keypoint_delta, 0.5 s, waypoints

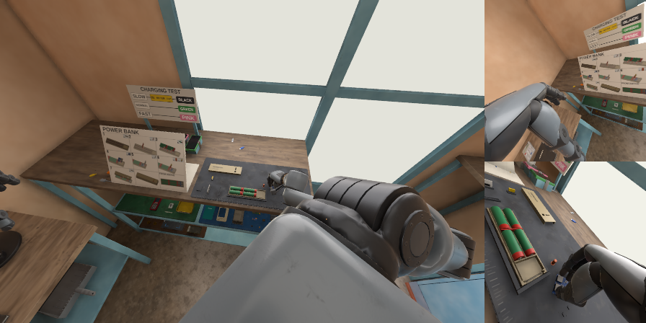R 156 698 436, 0 100 -1, -31 1 95, 20, tips 17 29 124, 25 65 125, 6 65 125, -13 40 67. L -467 290 148, 0 100 0, 70 0 -72, 96, tips 17 13 122, 29 -106 123, 6 -107 125, -18 -107 121. Base. Head -44 49. Camera 1579, 0 75 66, 100 0 0

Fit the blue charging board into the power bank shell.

R501501500496500512504500488t500507500i500495500m500493500r500500500 L500500500 B500500500
